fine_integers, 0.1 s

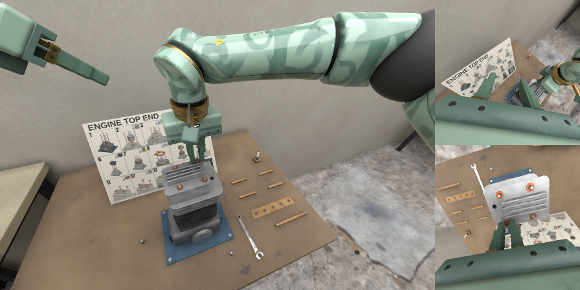R 459 51 285, 2 0 -100, -35 94 -1, 12. L 493 234 466, 58 -39 -71, -56 -83 0, 51. Base. Head 0 41. Camera 182 0 566, 75 0 -66, 0 -100 0
45917,5094,28504,-5473,30697,-70,1203,49314,23363,46570,25974,-7954,10680,5052,0,0,0,12,7219

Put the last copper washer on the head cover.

45979,5014,28142,-5470,30699,-73,0,49309,23357,46569,25974,-7954,10680,5052,-19,4,1,9,7219
